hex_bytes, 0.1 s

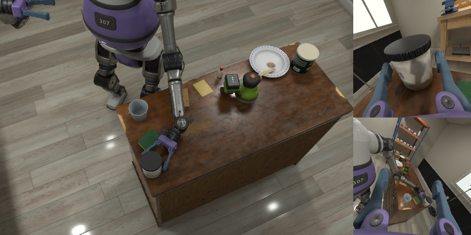R -466 892 967, 99 11 5, 8 -26 -96, 100. L -68 1352 531, -56 8 -82, -83 0 56, 100. Camera 1414, 2 87 49, 100 -2 0

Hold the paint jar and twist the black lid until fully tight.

8008008008008008000007FC803867800800800001
